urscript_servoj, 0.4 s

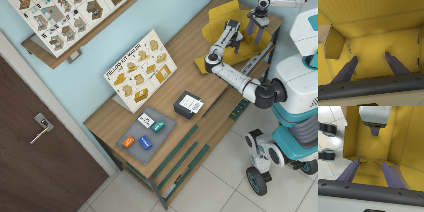R joints 103 9 -106 60 114 -80 -44, 565 -30 90, 0 14 -99, 100 2 0, 73. L joints 87 24 -91 75 84 -84 52, 566 131 16, 9 0 -100, 1 -100 0, 91. Torso joints 254. Base. Camera -531 778 1400, 56 -6 -83, -34 -93 -15
servoj([1.8033, 0.1654, -1.8500, 1.0411, 1.9872, -1.3881, -0.7724]) # right
rq_move(109) # right
servoj([1.5235, 0.4262, -1.5819, 1.3146, 1.4657, -1.4742, 0.9040]) # left
rq_move(73) # left
set_torso([0.254])
set_base([0.000, 0.000, 0.0000])

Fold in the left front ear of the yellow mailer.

servoj([1.7884, 0.1301, -1.8743, 1.0082, 2.0027, -1.3675, -0.7782]) # right
rq_move(108) # right
servoj([1.5067, 0.4186, -1.5923, 1.3010, 1.4579, -1.4591, 0.9005]) # left
set_base([0.000, 0.000, 0.0002])
